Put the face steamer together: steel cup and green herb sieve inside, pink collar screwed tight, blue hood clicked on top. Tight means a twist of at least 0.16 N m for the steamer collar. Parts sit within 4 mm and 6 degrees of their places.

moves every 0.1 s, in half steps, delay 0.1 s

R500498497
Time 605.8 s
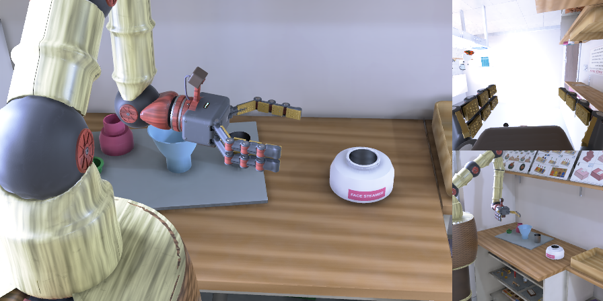C535 R520668498595507469530503595132e455558520

B495500500
B483500500
R501496493 B471500500
B467500500
B474500500
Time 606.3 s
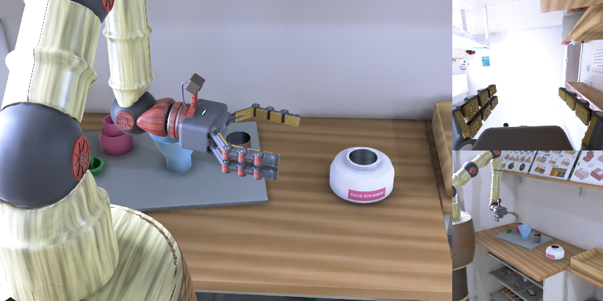C535 R518668491595507469531503595132e453558514

hold
hold
hold
hold
hold
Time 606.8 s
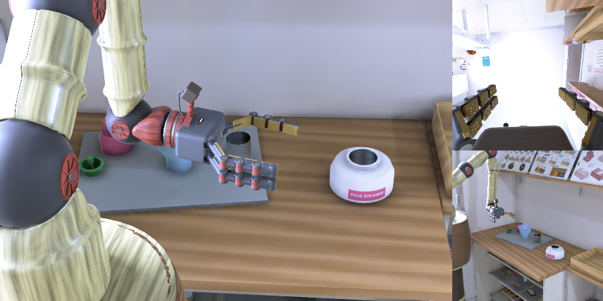C535 R518669488595507469530504595132e452558508

hold
hold
hold
hold
hold
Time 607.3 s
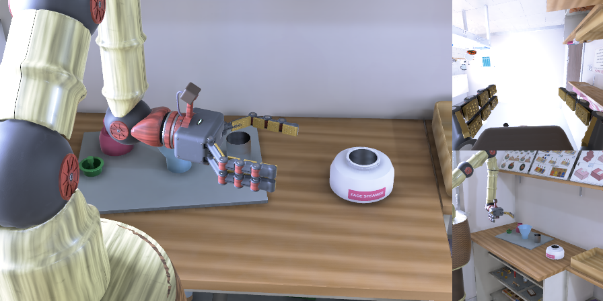C535 R517668486595507469530503595132e452558508

R497504509503508506460
R493508521506516514460
R488516541510528521460
R486526554514538528500
R484534565521546532500
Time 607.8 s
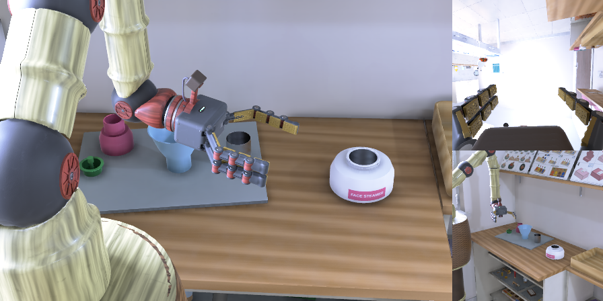C535 R515671492588518457543503590129e452555506

R482536572526550534460
R482536575529550534460
R481536574531550531466
R481536574534550528500
R479536575537550525500
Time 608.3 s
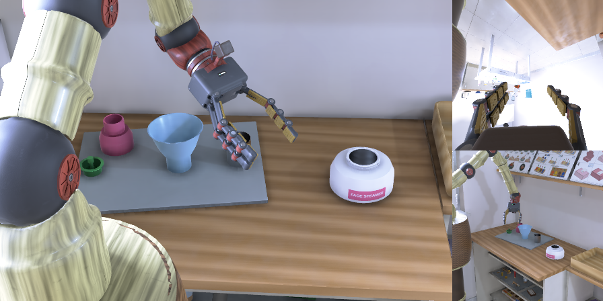C535 R510681511554550432577502563087e458554504

R481536577540550522500
R481536577541550518500
R481538579543550514500
R479538581545548511500
R481538582545548508500
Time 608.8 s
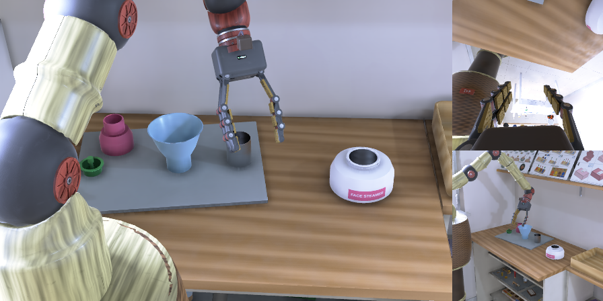C535 R505691531515578440597500525077e468558504

R481540582548548505500
R480542586550548501500
R481540588551546497500
R481542591549544493500
R480546595552540490500
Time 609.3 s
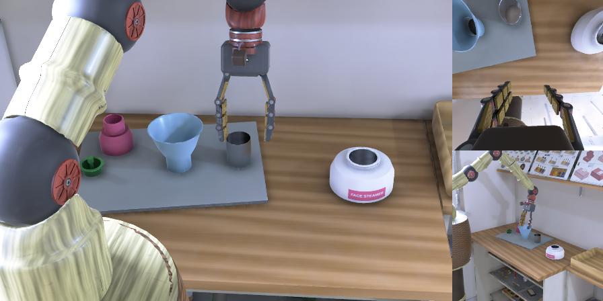C535 R500702554496597475599500484077e473559502

R478550602554530485500
R480550601556520483500
R481544594551508483500
R485536578544500484500
R489526559534496488500
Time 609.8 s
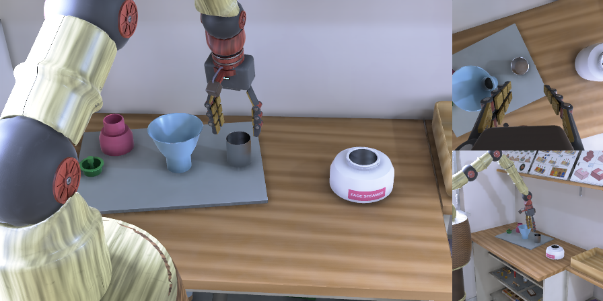C535 R496715579507598518594499465077e469561505

R492520537524496493500
R494510517514498497500
hold
hold
hold
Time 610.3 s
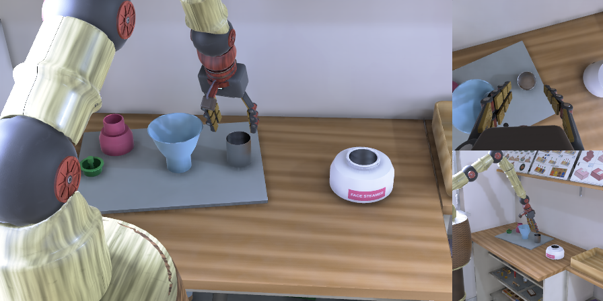C535 R494719586511594532594500467077e468564508

hold
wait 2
R500496497
R500494494
hold
hold
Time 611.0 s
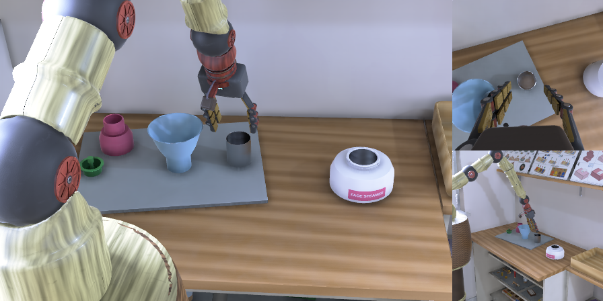C535 R494718586511594532594500467077e468564508

hold
R501514507
R504532516
R506542520
R506534520501500499500
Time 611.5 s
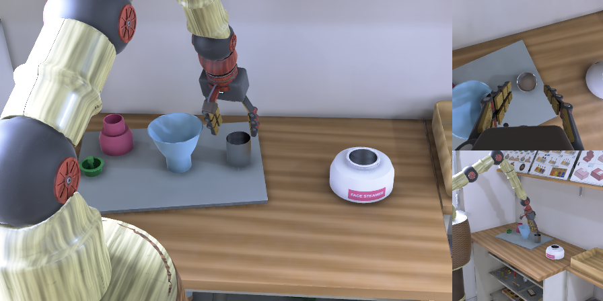C535 R495723588511594532594500467077e468567510

R504518510
R500504500
hold
hold
hold
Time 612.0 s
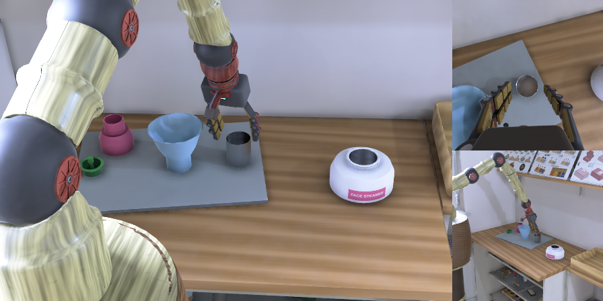C535 R495727590511594532594500467077e469572512

hold
hold
hold
R501506501
R501516507
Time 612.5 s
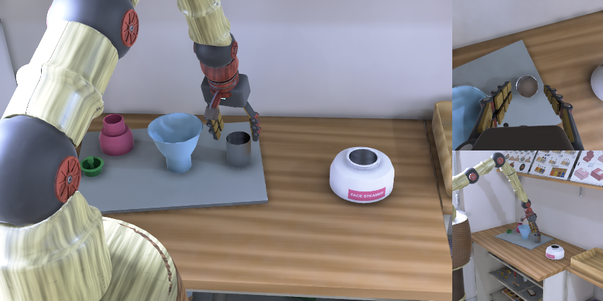C535 R495727590511594532594500467077e469572512

R503524508
R503520508
R503510503
hold
hold
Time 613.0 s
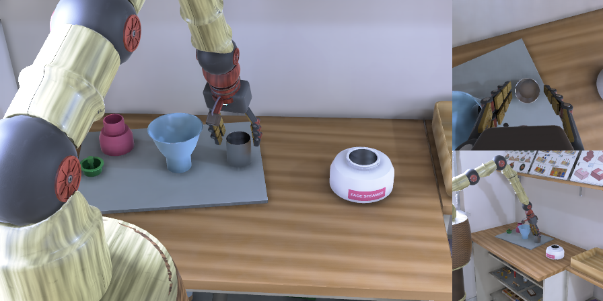C535 R496732592511594532594500467077e469577515

R500496497500500500460
R499498499500500500460
R499498499500500500460
hold
hold
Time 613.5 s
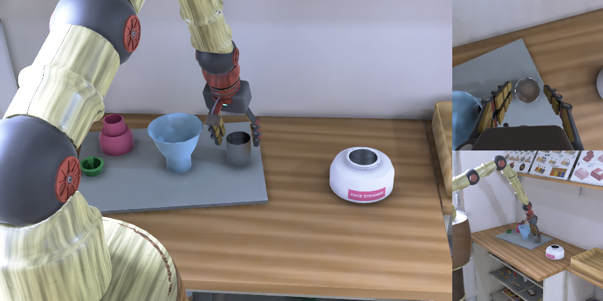C535 R496732592511594532594500467073e469578515

R500496497500500500460
R500496497500500500460
R500496497500498500490
R500496497500500500490
R500496497500500500490
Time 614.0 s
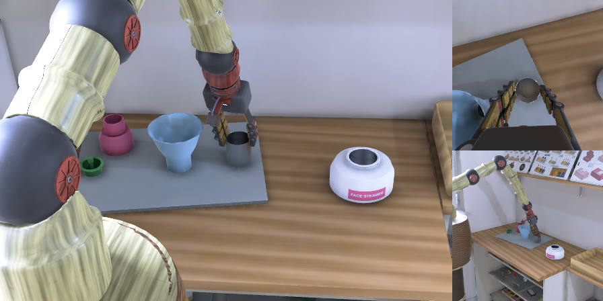C535 R496732592511594532595500468057e469577515

hold
hold
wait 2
R503476497
R511456494500502500500
R537440486500506500500
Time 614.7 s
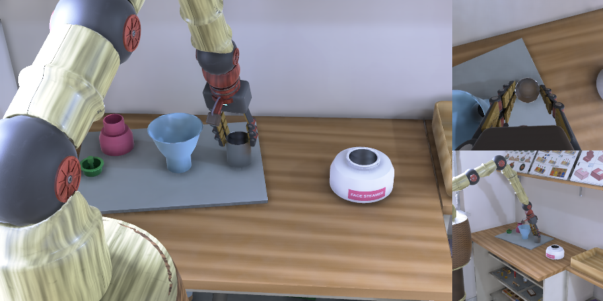C535 R496732592511594532595500467056e469577514

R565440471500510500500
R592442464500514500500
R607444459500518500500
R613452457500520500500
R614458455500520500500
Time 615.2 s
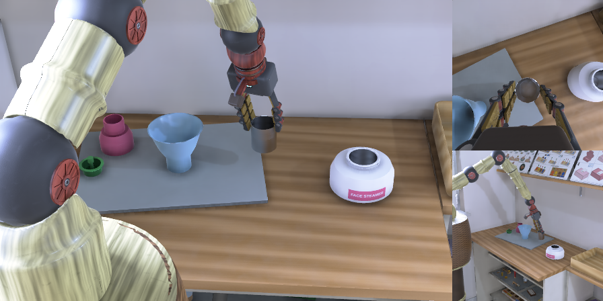C535 R513717586514594531591500458056e477567506

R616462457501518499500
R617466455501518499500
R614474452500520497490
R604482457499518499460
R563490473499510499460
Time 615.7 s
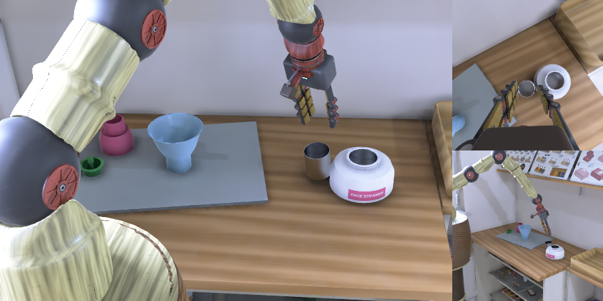C535 R543709575519594529583500444047e490564496

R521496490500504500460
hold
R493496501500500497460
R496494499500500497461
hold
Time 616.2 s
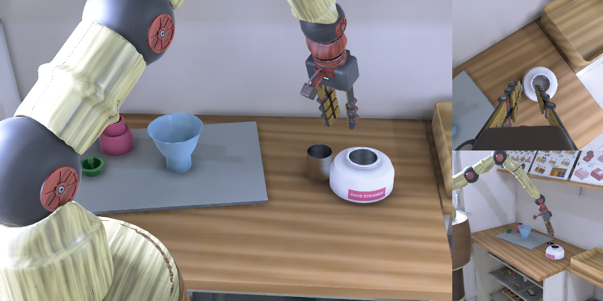C535 R552708572521594527580500440031e494565494

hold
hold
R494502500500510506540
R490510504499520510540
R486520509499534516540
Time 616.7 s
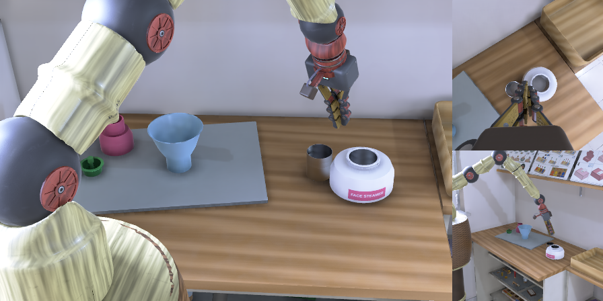C535 R552709572521594527578501438000e494565495

R483526511497544520540
R480532514497552523540
R480536514495556523540
R480538514493560521540
R480536514493560521540
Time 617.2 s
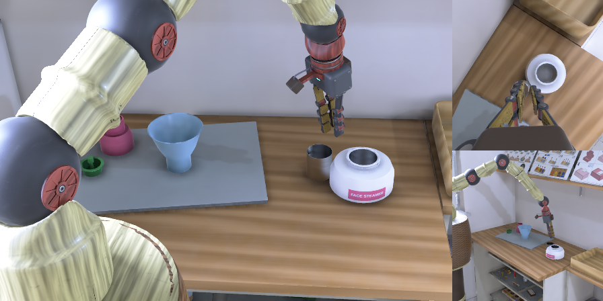C535 R548717575513598517547509412020e495575500

R479536513492560520540
R479534513490558516539
R482530513490550513500
R483524511492542509500
R487516507494532506500
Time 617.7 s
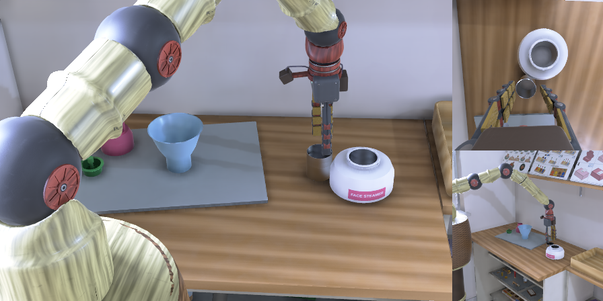C535 R543727579503600504497504400064e496590507

R490508504496522504500
R493502501
R496498499500504500500
hold
hold
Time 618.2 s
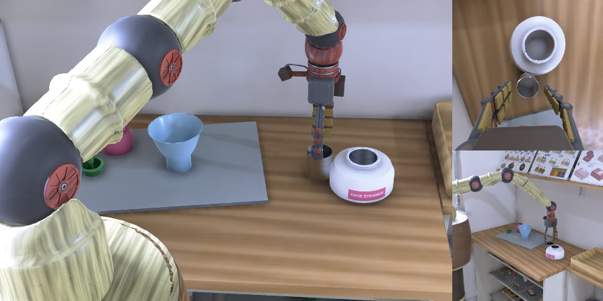C535 R542730581500600500479500402076e495596508

R497496500
hold
hold
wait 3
R497494497
R496494499
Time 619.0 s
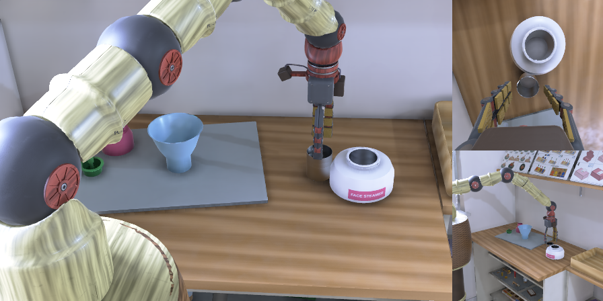C535 R542730581500600500479500402076e495596509

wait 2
R497496497
hold
R497500497
R496510496
R496518496500498500500
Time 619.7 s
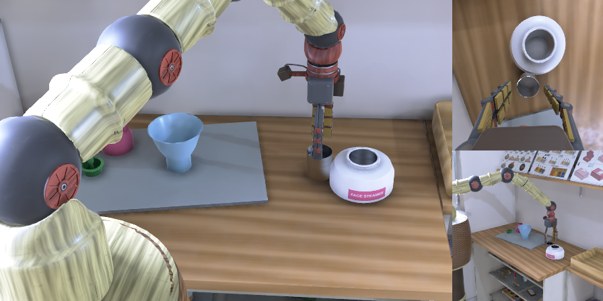C535 R542730581500600500479500402076e495596509

R494520497
R496512499
R497504497
hold
hold
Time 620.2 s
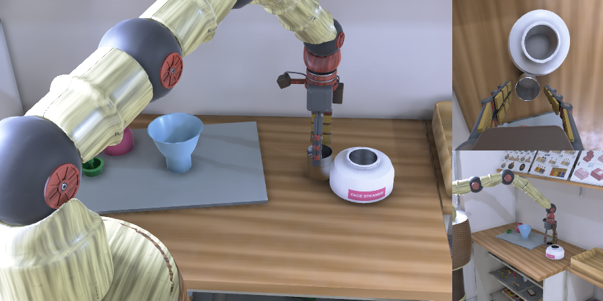C535 R541734581500600500480500402076e496600509

R497494497500500500460
R497496497500500500460
R497496500500500500460
hold
R497494497501500499460
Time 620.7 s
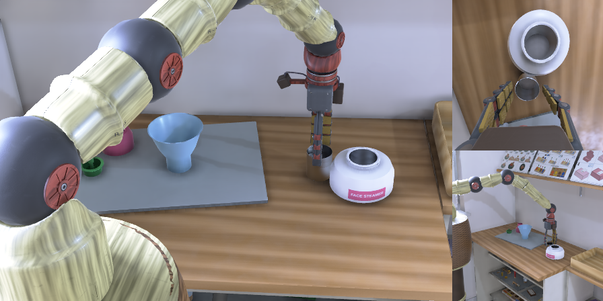C535 R541734581500600500480500402067e496600509

R497496497501500499460
R497496497500500500490
R497496497500500500490
R497496497500500500490
hold
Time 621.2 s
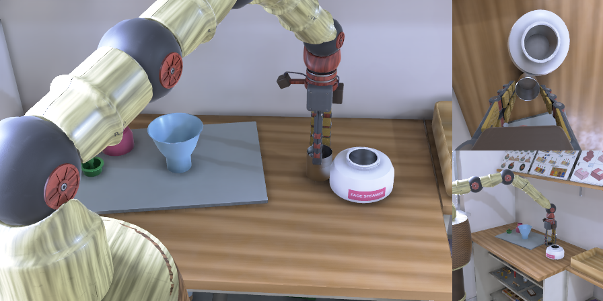C535 R541734581500600500480500402057e496600509

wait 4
R497478497
R499458496
R504432496
R510416490500502500500
R525404483500506500500
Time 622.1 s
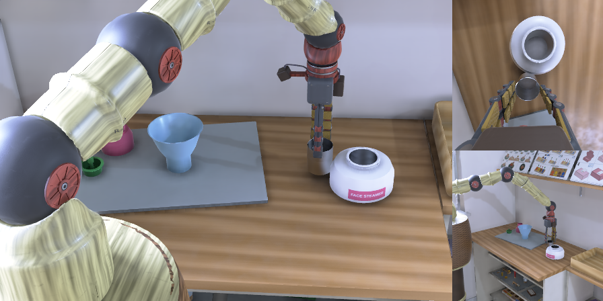C535 R542728580500600500480500402057e495594508

R542402474500508500500
R558418467499510501500
R568438463499512501500
R566468461500512500500
R556488468501510499500
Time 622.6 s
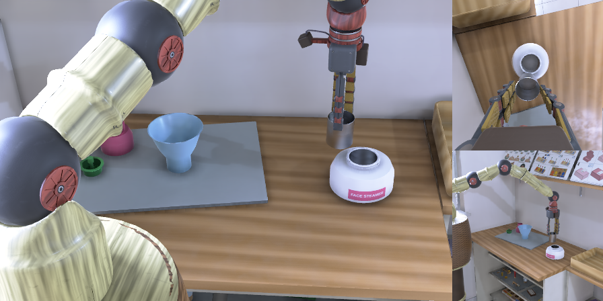C535 R553707574500600500473500404057e499582501

R539502474499506499500
R525506483499504499500
R511504491
R501498496
hold
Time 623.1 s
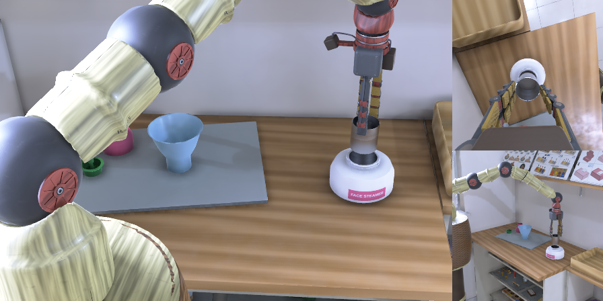C535 R564708569500600500468500405057e504585498

hold
hold
hold
R496512499500500497500
R494530497
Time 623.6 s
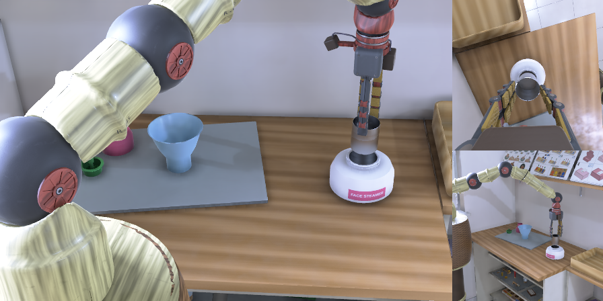C535 R564708569500600500468500405057e504585498

R493544496499500496500
R497544497
R499546499
R497546497
R497542497
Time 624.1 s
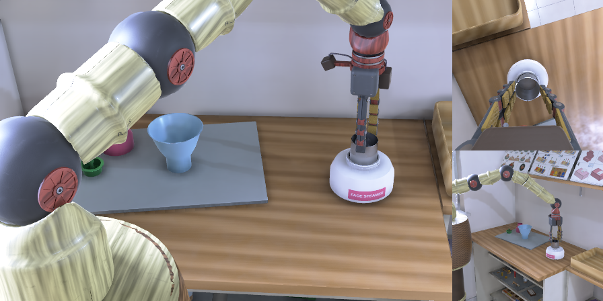C535 R564720569502600499468500405057e505591500

R497534497
R499518499
hold
hold
hold
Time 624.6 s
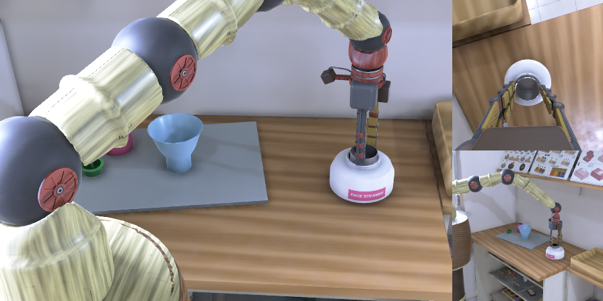C535 R564727569502600499468500405057e506597501

hold
R496496499500500500513
hold
hold
hold
R497496497
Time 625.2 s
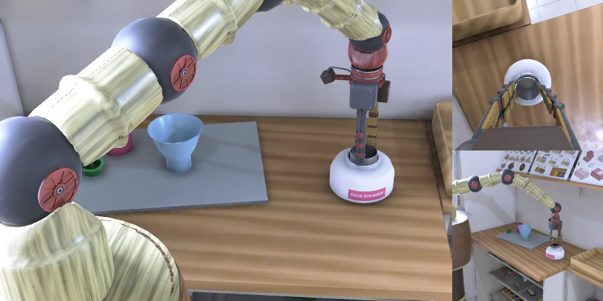C535 R564727569502600499468500405060e506597501

hold
hold
hold
R489478497500498500500
R477460497501492499464
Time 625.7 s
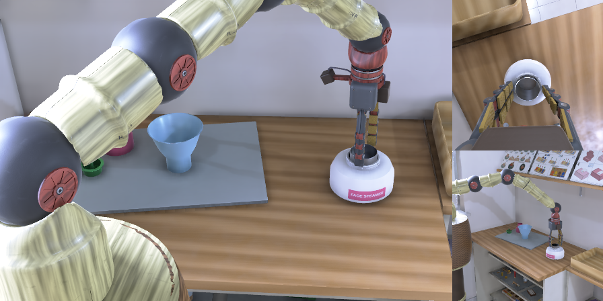C535 R563727569502600499468500405070e506597501

R448450502503482497500
R414454502503472497500
R387458504503462497500
R374460505503458497500
R369466508504456496500
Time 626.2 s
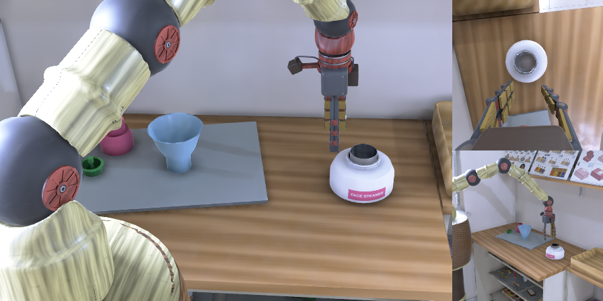C535 R545716570505600503490503401061e497579501

R369470508504454496500
R367474507503452497500
R367474507503452497500
R366478508503452497500
R364482510504452496500
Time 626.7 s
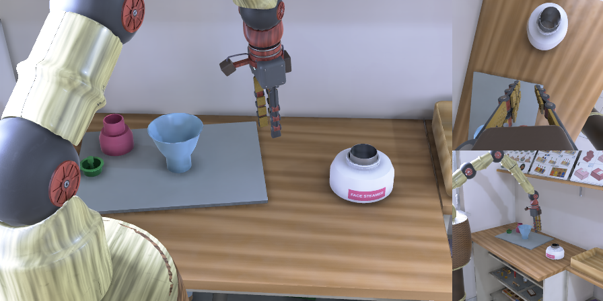C535 R511710572507599509532507405034e478562502

R364486510504450496500
R366490511504450496500
R366494511503450497500
R366498511503448497500
R367502512506448497500
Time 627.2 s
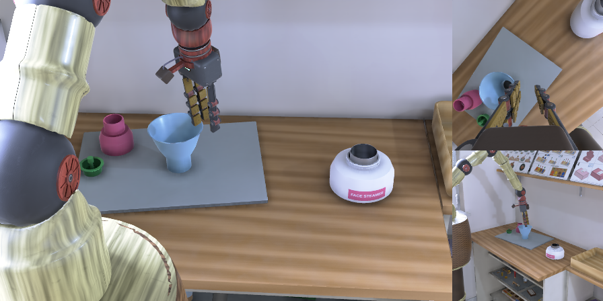C535 R477708575506599515569507428034e459554503

R369508514507448496500
R369514514507448496500
R370520515504450496500
R374532514504450496500
R379538518507450496500
